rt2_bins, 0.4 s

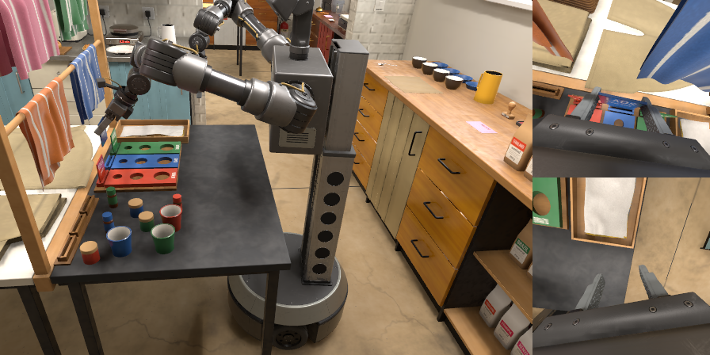R 441 -262 167, 10 1 -99, 49 -87 4, 61. L 690 130 173, 66 9 -75, 14 -99 0, 70. Base. Camera 171 1295 722, -3 -85 -52, -100 0 5

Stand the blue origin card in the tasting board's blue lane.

0 128 128 128 128 128 128 114 131 115 82 128 128 128 100 128 128 128
